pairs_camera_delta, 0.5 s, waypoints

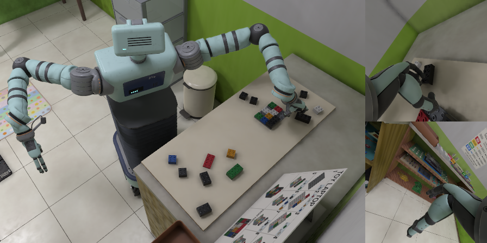R -576 160 1216, 0 60 80, 41 73 -55, 81, tips 13 -10 103, 18 89 104, 3 90 105. L 489 -26 1301, -1 60 80, -97 18 -14, 27, tips 13 -12 91, 13 -67 91, 5 -37 62. Base. Camera 1892, 0 -60 -80

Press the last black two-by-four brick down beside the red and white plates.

R: position x=+0 y=+0 z=+0 rotation rx=+0.1 ry=+0.0 rz=+0.0 | L: position x=+43 y=-2 z=+10 rotation rx=+0.2 ry=-19.7 rz=-27.2 grip=+1 thumb thumb_x=+0 thumb_y=+1 thumb_z=+0 index index_x=+0 index_y=+0 index_z=+0 middle middle_x=+0 middle_y=+0 middle_z=+0 | base forward=+0 left=+0 turn_left=+0.0
